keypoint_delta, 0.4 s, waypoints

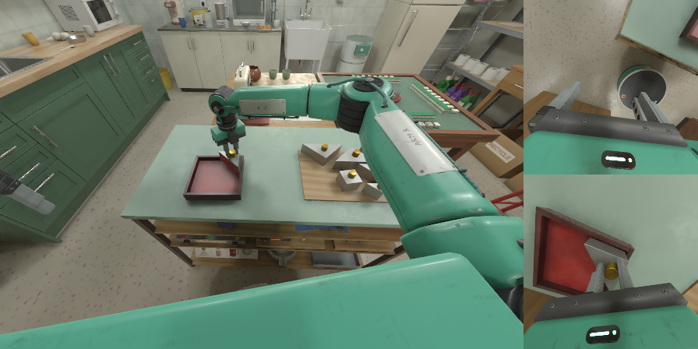R -116 466 508, -1 100 0, 83 1 56, 25. L -487 305 165, 0 100 0, 99 0 15, 110. Base. Camera 554, 0 76 65, 100 0 0

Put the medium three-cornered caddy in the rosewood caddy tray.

R502507501520501514478501486 L500500500500500500500500500 B500500500
